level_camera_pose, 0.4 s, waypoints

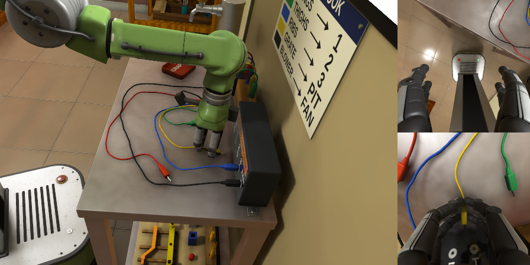R 76 522 516, 0 100 0, 28 0 96, 0, tips 19 -6 149, 18 8 149, -18 14 147, -18 -13 147. L -294 332 814, 0 100 0, 41 0 -91, 126, tips 18 74 147, 18 -74 147, -18 -74 147, -18 74 147. Base. Camera 539, 7 68 73, 99 -11 0
R519630379500600500528500596000t500500500i500500500m500500500r500500500 L427583453500600500541500409126t500500500i500500500m500500500r500500500 B500500500

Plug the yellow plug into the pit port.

R519631379t500532478i500456466m500457472r500544470
